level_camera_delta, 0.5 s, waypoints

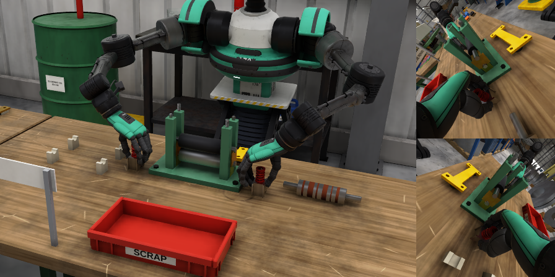R -183 604 1232, 1 100 0, 95 -1 -33, 25, tips 16 29 124, 21 68 125, 4 68 125, -13 78 121, -27 83 110. L 155 602 1109, 1 100 1, 94 0 -35, 25, tips 15 -29 124, 21 -69 125, 4 -69 125, -13 -78 122, -27 -83 109. Base. Camera 637, 1 40 92, 100 -3 0

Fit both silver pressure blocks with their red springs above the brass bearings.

R500430500500500500486t502529488i500482494m500488496r500500500l500500500 L500430500499499500485t503470488i499519495m500511496r501500500l500501500 B500500500
